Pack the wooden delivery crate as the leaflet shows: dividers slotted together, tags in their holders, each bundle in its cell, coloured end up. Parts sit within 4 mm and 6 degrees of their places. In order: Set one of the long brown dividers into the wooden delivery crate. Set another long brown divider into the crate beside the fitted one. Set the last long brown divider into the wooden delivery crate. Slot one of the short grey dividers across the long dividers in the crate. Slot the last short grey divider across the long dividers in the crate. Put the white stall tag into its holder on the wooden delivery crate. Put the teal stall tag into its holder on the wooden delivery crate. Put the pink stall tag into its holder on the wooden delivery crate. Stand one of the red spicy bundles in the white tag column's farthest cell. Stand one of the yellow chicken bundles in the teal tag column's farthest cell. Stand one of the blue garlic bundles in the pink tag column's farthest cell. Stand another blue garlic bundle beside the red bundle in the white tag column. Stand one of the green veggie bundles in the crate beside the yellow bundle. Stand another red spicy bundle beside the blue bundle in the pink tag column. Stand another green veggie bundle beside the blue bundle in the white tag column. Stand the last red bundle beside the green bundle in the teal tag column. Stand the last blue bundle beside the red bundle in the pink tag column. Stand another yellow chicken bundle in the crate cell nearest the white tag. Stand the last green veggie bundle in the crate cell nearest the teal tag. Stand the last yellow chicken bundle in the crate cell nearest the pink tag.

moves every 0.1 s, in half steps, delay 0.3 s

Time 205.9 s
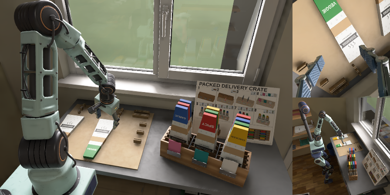C533 R447675459488594532414474543091e425537397

R488546506499490492500
R502526501
R501508498500500500500
R500498500
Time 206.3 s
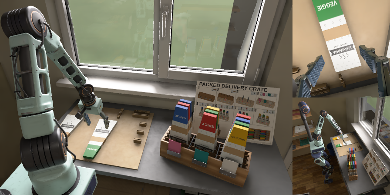C533 R435687465505596526403499523091e411544407

R500498500
hold
R500504500
R500520500
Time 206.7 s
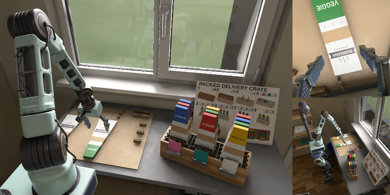C533 R435690465506596526402501521091e413545410

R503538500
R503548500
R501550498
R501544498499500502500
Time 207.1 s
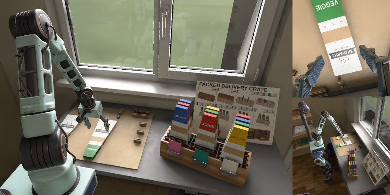C533 R435692466506596526402501521091e414546411

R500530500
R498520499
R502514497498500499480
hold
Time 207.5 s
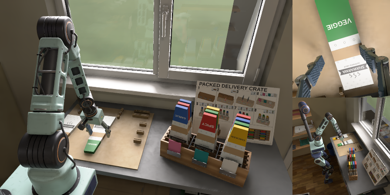C533 R436702465506597525402501522091e429552418

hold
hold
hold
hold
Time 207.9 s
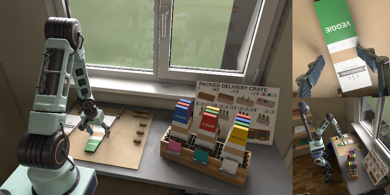C533 R435703466504597526402498521085e433553419

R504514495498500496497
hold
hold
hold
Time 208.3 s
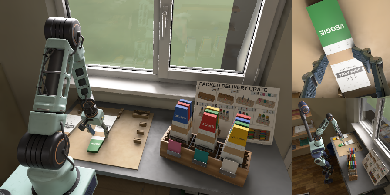C533 R435703466504596526402499521072e433553419

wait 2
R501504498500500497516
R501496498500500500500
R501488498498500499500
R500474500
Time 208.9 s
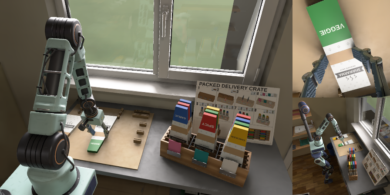C533 R435703466504596526402498521071e434553419

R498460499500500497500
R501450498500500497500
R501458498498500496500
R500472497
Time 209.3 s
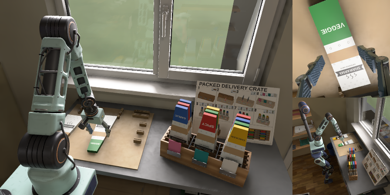C533 R436700466504597526402498521090e428550417

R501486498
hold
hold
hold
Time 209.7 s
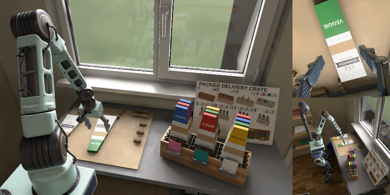C533 R435691465505597525402500521090e413546410

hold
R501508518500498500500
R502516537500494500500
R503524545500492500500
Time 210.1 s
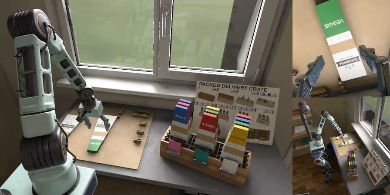C533 R436690465506597525402500521090e412546410

R504528544500494500500e501532538
R502532530500496500500e507528533
R499534514e522522527
R500522503e522510514
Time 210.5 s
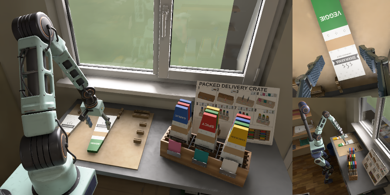C533 R436693472505597525402501518090e413550415

R500506500e510502503
Re504498498
hold
R500502500
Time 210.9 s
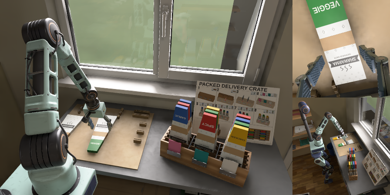C533 R437700476505597525401501516090e415555421

R500508500
R500516500
R502520501
R500518500
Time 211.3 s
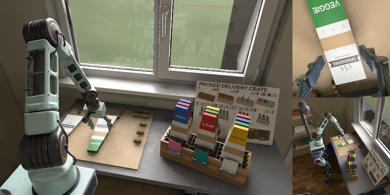C533 R437700476505597525401501516090e415555421

R500512500
hold
hold
R500498500500500500482
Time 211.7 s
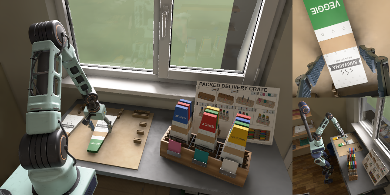C533 R437704476505597525401501516090e419557423

hold
hold
hold
hold
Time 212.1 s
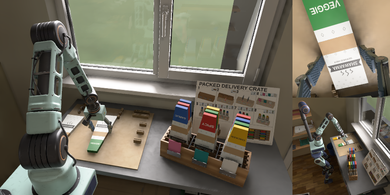C533 R437704476505597525401501516089e419557424

R500502500
hold
hold
R500476500500502503500
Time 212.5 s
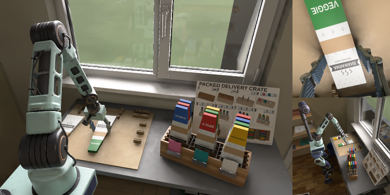C533 R437704476505597525401501516076e419557423

R502446497502506507496
R512428484504518521500e514452450
R524426473504530534500e551450444
R535430464505536542500e571454441
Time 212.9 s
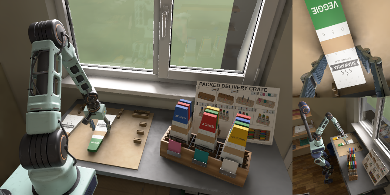C533 R437700476504597526401499517075e418556422

R541436453503538545500
R542444449503538545500
R546448447502538542500
R550448445502538540500
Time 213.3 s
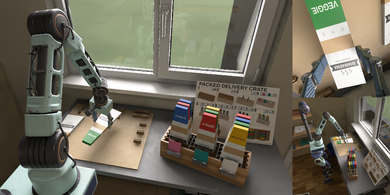C533 R442685469485594531411474538075e426545410

R550452445502538540500
R553454442502540540500
R555454442502542540500
R555456442501540538500
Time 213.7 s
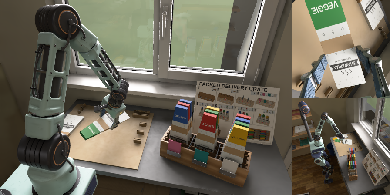C533 R452673457467585540438448559075e438540399

R560458443502540537500
R561460444501542534500
R563460442501542534500
R564460443503542535500
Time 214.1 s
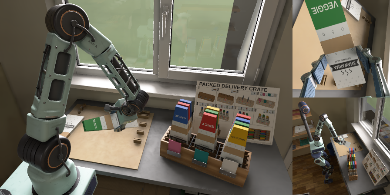C533 R464663444459573554477434571075e446538392

R567462446504542534500
R570464446504544531500
R570464446504544531500
R570466448505544532500
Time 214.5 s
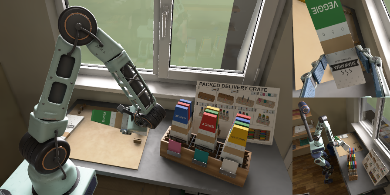C533 R478654431461561569518432571075e454539386

R574468451507542531500e537514488
R578468452508544529500
R580470453508544529500
R580472456509544527500
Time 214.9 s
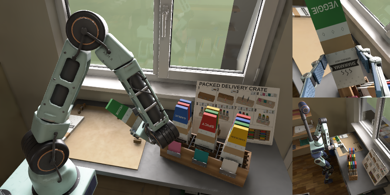C533 R493646419473550583556438555075e462540381

R583474458509546527500
R588476462511546529500
R587478466512546527500
R592482470515546527500
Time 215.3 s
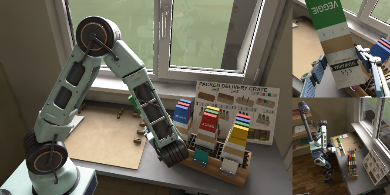C533 R510640408493540591582451528075e469543378

R590486476515544527500
R593490484515544527500
R593496491516546528500
R589508503518544526500e516516515
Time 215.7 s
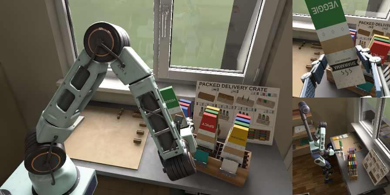C533 R530635401517532593595469494075e475546374

R579518516516540525500
R553528526509526517500
R529530528502512507500
R511520519
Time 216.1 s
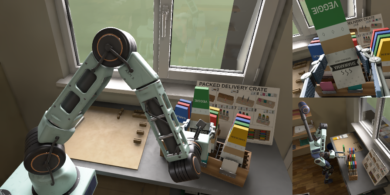C533 R550635399540526588592492461075e479549374

R501506508500502500500
hold
hold
R509516517
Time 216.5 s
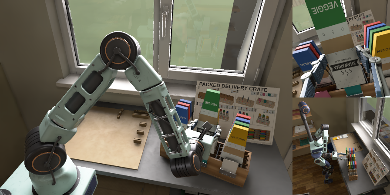C533 R556640404546526585588498453075e482553378

R517532533501498498500
R515542529
R507544513
R500546503
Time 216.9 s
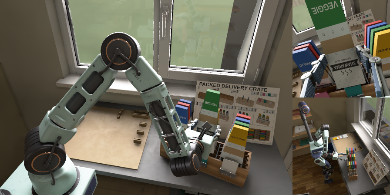C533 R557642406546526585588498453075e482553379

R500552500
R500568500
R498582499e545564510
R498580499e543566510
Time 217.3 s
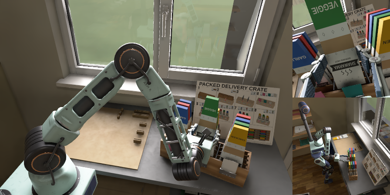C533 R559652409546525585588498453075e489561381

R500570500
R500552500
R498532499
R498514499
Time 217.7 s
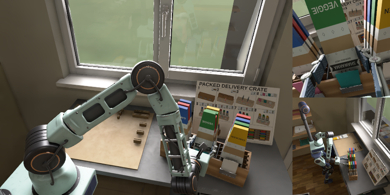C533 R559669409545525585589498454075e498574382

hold
hold
hold
R500500500500500500522
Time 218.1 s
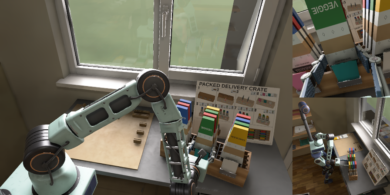C533 R558675409546525585588498453075e502580382

hold
hold
hold
hold
hold
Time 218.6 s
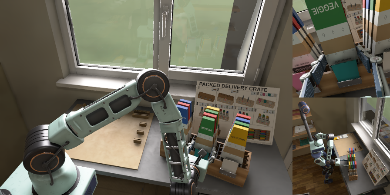C533 R559675409546525585588498453082e502580382

hold
hold
hold
R487494477
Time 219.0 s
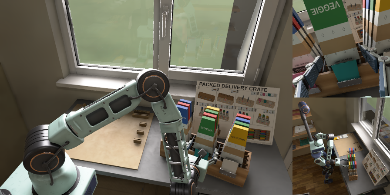C533 R558675409546525585588498453097e502580382

R470486457498496496500
R442478460491482488500
R416476481485468481500e488482506
R404480506481460475500e480480525
R399482526480456474500e472476536
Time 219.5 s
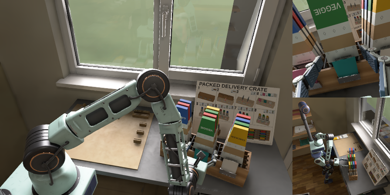C533 R555674404545526585589496454097e502579380

R402484535481456475500
R400486541481454475500
R402490545484454475500
R402490548486452476500
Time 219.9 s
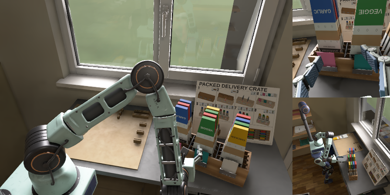C533 R536669404527532591595476480097e497574384

R405490548486452476500e443466547
R406492549486452476500e438464548
R405494550487452475500e433462541
R408494550490452474500e429460533
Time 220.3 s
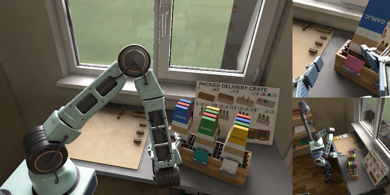C533 R515667414503541591590459515097e488565393

R409496548491454475500e424460527
R409496548491454475497e418460520
R409496548492454474500e416460513
R408498547492452474500e414460507
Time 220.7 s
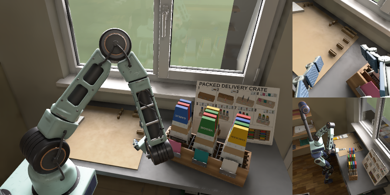C533 R495665425481552584569446548097e473557402

R410500547494454472500e416462498
R409500548495454474500e416464491
R409500546496456472500e421468484
R409502546498456470500e423470478
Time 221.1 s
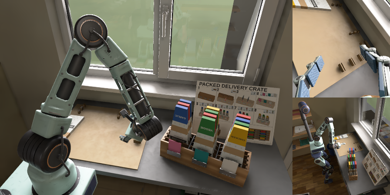C533 R475665436466562571537440571094e455548405

R407504544498458470500
R408506543498458470497
R407506544499458469500
R407508544501460470500
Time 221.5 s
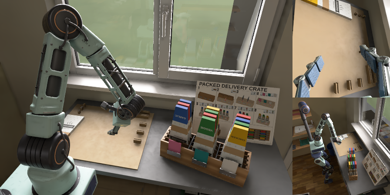C533 R455665447459573555497438579094e437541402

R406510543502460468500
R404512542500462467500
R404514539500464467500e441502492
R404516539501464466500e434508500
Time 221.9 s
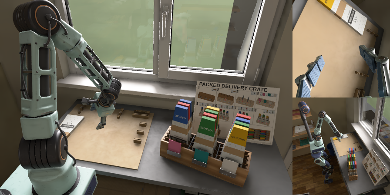C533 R435667456461583541459445573091e424537396

R402522538503464464500e428514505
R405524538503468464500e415522508
R403530536503468464500e394536509
R409538533500468464500
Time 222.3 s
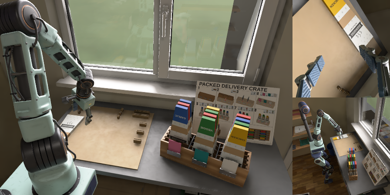C533 R414670466474592531427460556091e411537395

R415550528500468464500
R433560521500474467500
R459560511500482477500
R486548505
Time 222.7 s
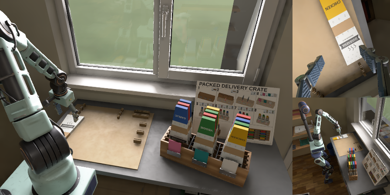C533 R393677474493596526408484535091e388545397

R500528500500498500500
R503508500
hold
hold
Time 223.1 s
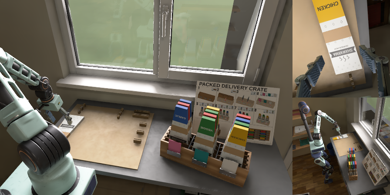C533 R384689477507596525403501522091e371558399

R500520500
R500538500
R502548501
R500548503
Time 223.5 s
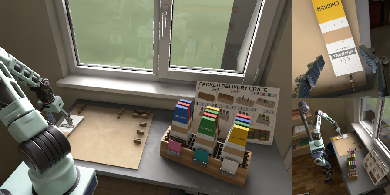C533 R384690477506597525402500522091e372558400

R500542500
R500532500
R498516499
hold
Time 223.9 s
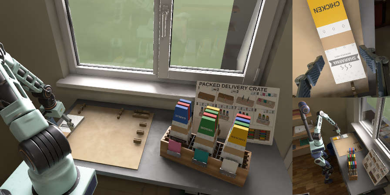C533 R384699478506597525402501522091e371563406

R500500500
R500500500500498500481
hold
hold
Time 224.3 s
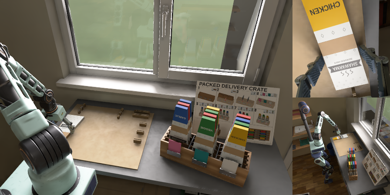C533 R384704478506597525402501522091e372565409

hold
hold
hold
hold
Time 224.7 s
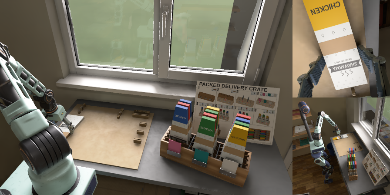C533 R384704478506596526402501521083e372565409

hold
R502474501500502503496
R506444499501506506500
R528422494501516518500e564432479
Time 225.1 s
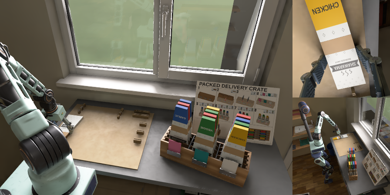C533 R384704478506596526402501521075e372565409

R552418485501524534500e622414493
R573422478500528543500e656414495
R582430473498530542500
R586438468498532542500
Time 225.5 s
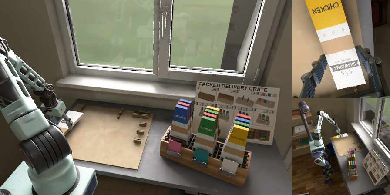C533 R386694477502597526404494527074e378557406

R587442463497532540500
R588446462498532539500
R587450459497534536500
R589452457496536535500
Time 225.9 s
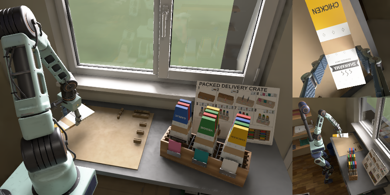C533 R403678471477593529419465547074e410541402

R589454457497536533500
R590454456497540533500
R590456456497540533500
R587458456498540532500
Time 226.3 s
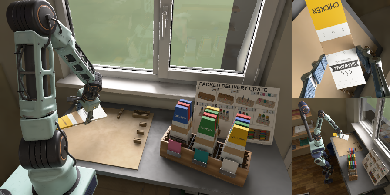C533 R422667462460584536446447565074e425535393

R587460456499542530500e528498486
R587462453499544530500e526500490
R590464453499544530500
R590466453501544528500
